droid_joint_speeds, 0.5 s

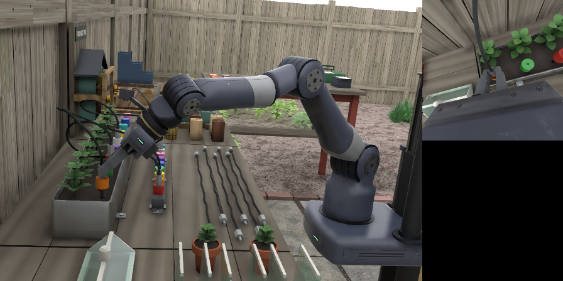R joints -31 52 38 -27 53 41, 738 307 145, 69 -1 -72, -2 -100 0, 15. Torso joints 388. Base. Camera 626 1259 472, -11 -96 -26, -99 9 7

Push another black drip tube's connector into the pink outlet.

[-0.01, -0.04, 0.09, -0.04, -0.05, 0.05, 0.73, 0.000, 0.000, 0.000, 0.000]
